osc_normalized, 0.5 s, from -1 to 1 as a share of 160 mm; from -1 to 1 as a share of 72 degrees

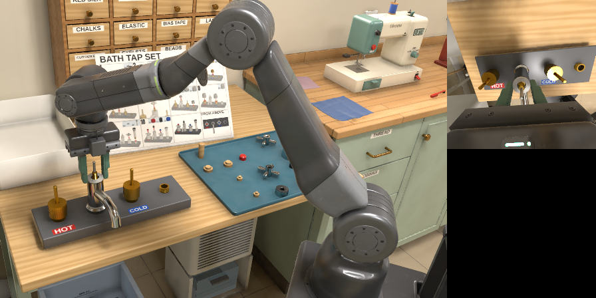R 662 -11 133, 0 0 -100, -66 -75 0, 37. Camera 158 769 760, 22 -83 -51, -95 -30 9

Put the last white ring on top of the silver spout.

[0.003, -0.007, -0.002, 0.000, 0.000, 0.000, 0.08]
